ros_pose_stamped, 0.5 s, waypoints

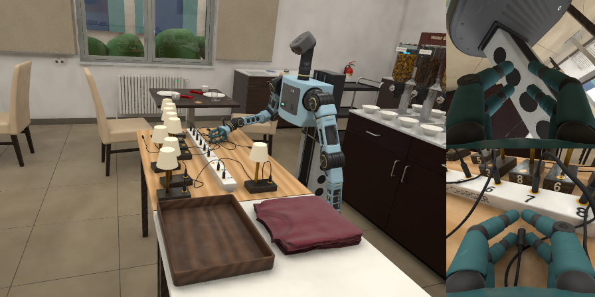R 481 -207 829, 85 42 -33, 44 -90 0, 1, tips 18 -9 131, 19 8 132, -19 14 132, -19 -12 132. L -26 223 473, -10 -77 -63, 66 -53 53, 17, tips 19 17 131, 19 -17 131, -19 -16 131, -19 17 131. Base. Camera 966 1540 1465, -29 -89 -36, -96 28 7
right_pose: {position: {x: 0.4810, y: -0.2065, z: 0.8292}, orientation: {x: -0.793, y: -0.184, z: -0.566, w: 0.131}}
right_gripper: {position: 0.0011}
right_thumb: {thumb_x: 0.0184, thumb_y: -0.0089, thumb_z: 0.1311}
right_index: {index_x: 0.0186, index_y: 0.0083, index_z: 0.1315}
right_middle: {middle_x: -0.0186, middle_y: 0.0137, middle_z: 0.1318}
right_ring: {ring_x: -0.0186, ring_y: -0.0125, ring_z: 0.1317}
left_pose: {position: {x: -0.0263, y: 0.2234, z: 0.4728}, orientation: {x: 0.852, y: 0.302, z: -0.194, w: 0.382}}
left_gripper: {position: 0.0172}
left_thumb: {thumb_x: 0.0186, thumb_y: 0.0168, thumb_z: 0.1312}
left_index: {index_x: 0.0186, index_y: -0.0166, index_z: 0.1311}
left_middle: {middle_x: -0.0186, middle_y: -0.0164, middle_z: 0.1310}
left_ring: {ring_x: -0.0186, ring_y: 0.0167, ring_z: 0.1311}
base: {forward: 0.0000, left: 0.0000, turn_left: 0.000}

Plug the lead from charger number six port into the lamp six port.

right_pose: {position: {x: 0.4816, y: -0.1928, z: 0.8288}, orientation: {x: -0.793, y: -0.184, z: -0.566, w: 0.132}}
right_gripper: {position: 0.0035}
right_thumb: {thumb_x: 0.0184, thumb_y: -0.0099, thumb_z: 0.1309}
right_index: {index_x: 0.0186, index_y: 0.0099, index_z: 0.1314}
right_middle: {middle_x: -0.0186, middle_y: 0.0061, middle_z: 0.1300}
right_ring: {ring_x: -0.0186, ring_y: -0.0076, ring_z: 0.1298}
left_pose: {position: {x: -0.0257, y: 0.2232, z: 0.4729}, orientation: {x: 0.852, y: 0.303, z: -0.194, w: 0.381}}
left_gripper: {position: 0.0176}
left_thumb: {thumb_x: 0.0186, thumb_y: 0.0164, thumb_z: 0.1307}
left_index: {index_x: 0.0186, index_y: -0.0172, index_z: 0.1306}
left_middle: {middle_x: -0.0186, middle_y: -0.0168, middle_z: 0.1311}
left_ring: {ring_x: -0.0186, ring_y: 0.0165, ring_z: 0.1311}
base: {forward: 0.0003, left: 0.0004, turn_left: -0.001}
